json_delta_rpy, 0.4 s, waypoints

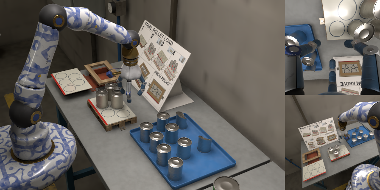R 501 73 137, 0 0 -100, 56 83 0, 63, tips 0 -39 147, 34 20 146, -34 20 147. Base. Camera -111 -1189 1048, 39 74 -55, 89 -46 1

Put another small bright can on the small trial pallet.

{"arm": {"position": {"x": 44.0, "y": -160.4, "z": -13.0}, "rotation": {"roll": -0.2, "pitch": 0.1, "yaw": -12.1}, "thumb": {"thumb_x": 0.0, "thumb_y": -0.1, "thumb_z": 0.3}, "index": {"index_x": 0.0, "index_y": 0.0, "index_z": 1.0}, "middle": {"middle_x": 0.0, "middle_y": -0.1, "middle_z": 0.1}}, "base": {"forward": 0.0, "left": 0.2, "turn_left": 0.0}}
